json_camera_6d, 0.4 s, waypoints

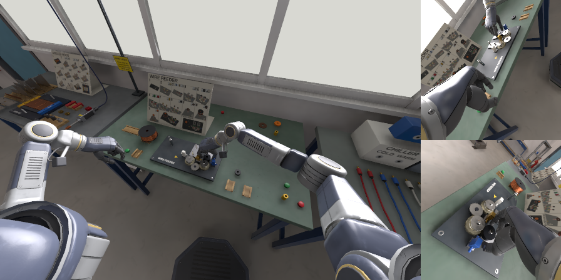R -17 89 721, 0 66 75, -97 -17 15, 29, tips 15 16 124, 15 77 125, 6 43 73, -10 41 64, -22 40 57. L -400 84 600, 0 66 75, -84 41 -35, 11, tips 14 -28 124, 15 -66 125, 6 -43 74, -10 -40 66, -21 -40 59. Base. Head 6 49. Camera 639, 0 -66 -75
{"right": {"position": [-0.017, 0.089, 0.721], "rotation": [-0.229, 0.735, -0.639, -0.973, -0.174, 0.149], "gripper": 0.029, "thumb": [0.015, 0.016, 0.124], "index": [0.015, 0.077, 0.125], "middle": [0.006, 0.043, 0.073], "ring": [-0.010, 0.041, 0.064], "little": [-0.022, 0.040, 0.057]}, "left": {"position": [-0.400, 0.084, 0.600], "rotation": [0.542, 0.633, -0.553, -0.840, 0.410, -0.354], "gripper": 0.011, "thumb": [0.014, -0.028, 0.124], "index": [0.015, -0.066, 0.125], "middle": [0.006, -0.043, 0.074], "ring": [-0.010, -0.040, 0.066], "little": [-0.021, -0.040, 0.059]}, "base": [0.000, 0.000, 0.000], "head": [0.098, 0.850]}

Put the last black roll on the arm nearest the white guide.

{"right": {"position": [-0.016, 0.075, 0.706], "rotation": [-0.231, 0.736, -0.636, -0.973, -0.177, 0.148], "gripper": 0.030, "thumb": [0.015, 0.016, 0.124], "index": [0.015, 0.076, 0.125], "middle": [0.006, 0.043, 0.074], "ring": [-0.010, 0.040, 0.066], "little": [-0.022, 0.040, 0.059]}, "left": {"position": [-0.399, 0.083, 0.599], "rotation": [0.539, 0.637, -0.552, -0.842, 0.406, -0.354], "gripper": 0.012, "thumb": [0.015, -0.028, 0.124], "index": [0.015, -0.066, 0.125], "middle": [0.006, -0.044, 0.074], "ring": [-0.010, -0.040, 0.065], "little": [-0.021, -0.040, 0.059]}, "base": [0.000, 0.000, 0.000], "head": [0.097, 0.850]}
